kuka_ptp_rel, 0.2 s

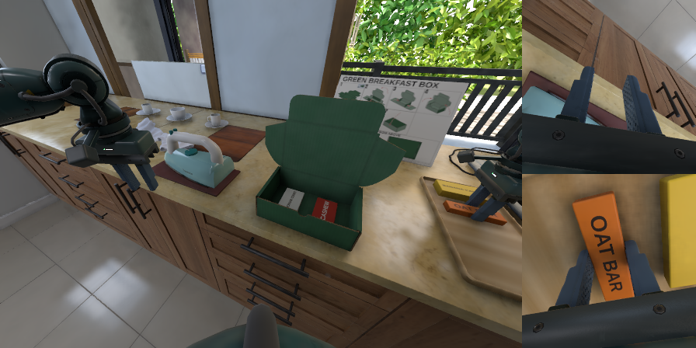R joints 103 78 -100 77 -88 94 -67, 428 -556 921, -1 0 -100, 91 -42 -1, 34. L joints 119 60 -100 112 -75 95 -130, 417 264 1017, 8 0 -100, 2 100 0, 32. Torso joints 320. Base. Head 0 36. Camera 117 0 1264, 81 0 -59, 0 -100 0

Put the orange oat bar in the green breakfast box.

R: GRIP(30.7)
